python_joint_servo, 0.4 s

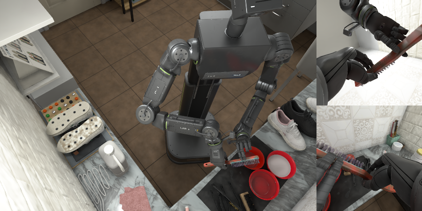R joints 33 33 -62 120 14 -71 99, 459 -9 245, 6 55 -83, 96 -26 -10, 10, tips 12 24 104, 13 56 105, 5 37 63, -8 34 56, -18 33 50. L joints -7 18 -36 97 25 46 -55, 457 60 288, 100 -4 7, 8 49 -87, 14, tips 15 -25 105, 20 -51 105, 6 -52 105, -9 -36 47, -18 -35 43. Torso joints 861. Base. Camera 712 -342 1271, -49 3 -87, 7 100 0
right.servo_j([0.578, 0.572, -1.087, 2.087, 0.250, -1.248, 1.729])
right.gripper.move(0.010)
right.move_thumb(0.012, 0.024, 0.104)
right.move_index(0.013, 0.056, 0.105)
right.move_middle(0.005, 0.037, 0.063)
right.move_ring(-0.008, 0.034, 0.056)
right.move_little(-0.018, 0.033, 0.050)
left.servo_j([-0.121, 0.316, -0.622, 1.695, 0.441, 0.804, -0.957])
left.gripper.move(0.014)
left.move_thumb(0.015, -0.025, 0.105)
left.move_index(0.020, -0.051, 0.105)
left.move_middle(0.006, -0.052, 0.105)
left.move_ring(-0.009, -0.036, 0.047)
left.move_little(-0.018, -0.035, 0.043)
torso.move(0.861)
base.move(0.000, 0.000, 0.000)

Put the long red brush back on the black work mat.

right.gripper.move(0.001)
right.move_thumb(0.013, 0.030, 0.104)
right.move_index(0.013, 0.048, 0.105)
right.move_middle(0.005, 0.036, 0.062)
right.move_little(-0.017, 0.033, 0.050)
left.gripper.move(0.000)
left.move_thumb(0.018, -0.050, 0.095)
left.move_index(0.018, -0.037, 0.100)
left.move_middle(0.005, -0.043, 0.101)
left.move_ring(-0.009, -0.035, 0.047)
